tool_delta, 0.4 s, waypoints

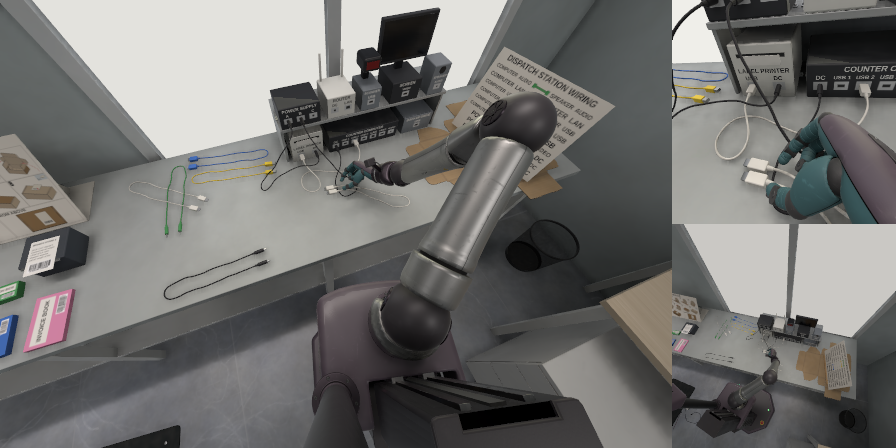R 30 705 565, -65 74 -15, -22 0 98, 13, tips 15 27 124, 15 66 125, 7 44 75, -10 40 66, -21 39 60. Base. Head -6 61. Camera 754, 0 87 49, 100 0 0

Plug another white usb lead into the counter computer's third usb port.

R509492535500500500499t500500500i500501500m500500500r500500500l500500500
